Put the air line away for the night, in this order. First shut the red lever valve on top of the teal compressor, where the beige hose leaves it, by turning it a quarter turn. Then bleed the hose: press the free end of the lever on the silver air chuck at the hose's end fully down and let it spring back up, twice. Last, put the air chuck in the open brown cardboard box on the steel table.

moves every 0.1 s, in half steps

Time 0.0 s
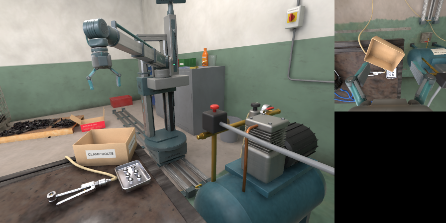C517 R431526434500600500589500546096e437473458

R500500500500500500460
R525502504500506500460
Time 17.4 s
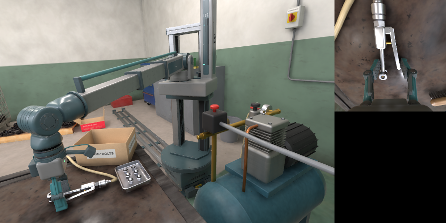C517 R417588351499600500538500407058e428529374

hold
hold
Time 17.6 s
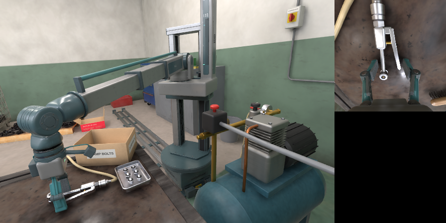C517 R417588351499600500537500407063e428529374

hold
R498500500500500500460
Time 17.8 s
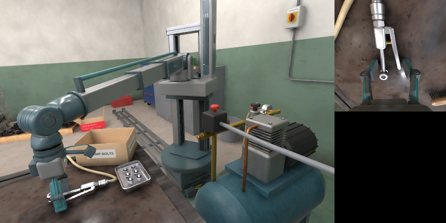C517 R417588351499600500537500407063e428529374

R498500500500500500460
R500500500500500500460
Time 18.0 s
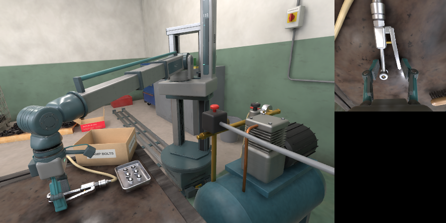C517 R417588351499600500537500407051e428529374

R500500500500500500462
hold
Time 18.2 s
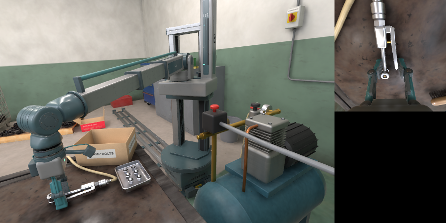C517 R417588351499600500537500407036e428528374

hold
hold
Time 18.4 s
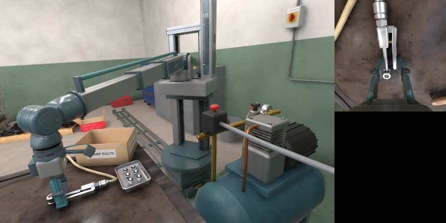C517 R417588351499600500538500407031e428528374

hold
hold
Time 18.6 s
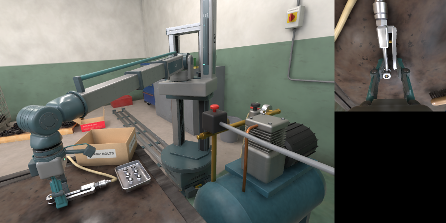C517 R417588351499600500538500407030e428528374

hold
R502502498500500500533
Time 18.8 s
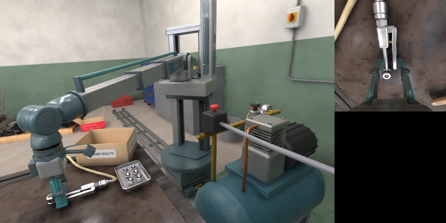C517 R417588351499600500538500407030e428528374

hold
hold
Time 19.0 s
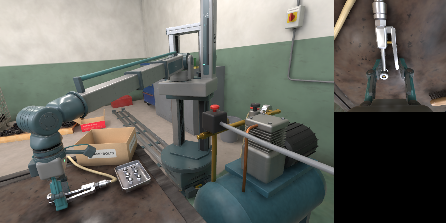C517 R417588351499600500538500408048e428528374

hold
hold
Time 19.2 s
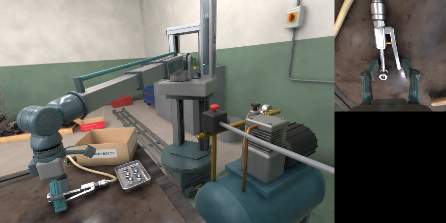C517 R417588351499600500538500407064e428529373

hold
R500488502
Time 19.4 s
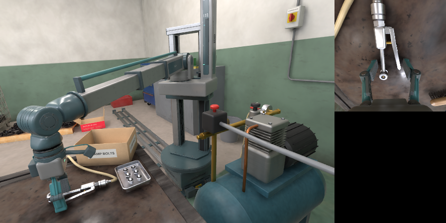C517 R417588351499600500538500407064e428529374

R507464505
R520446513
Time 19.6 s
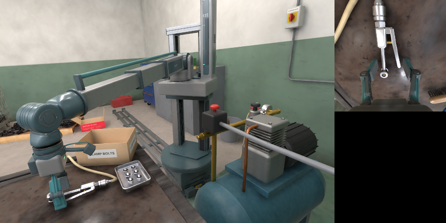C517 R418585351499600500538500407064e429527374

R543448527
R563464540500498500486
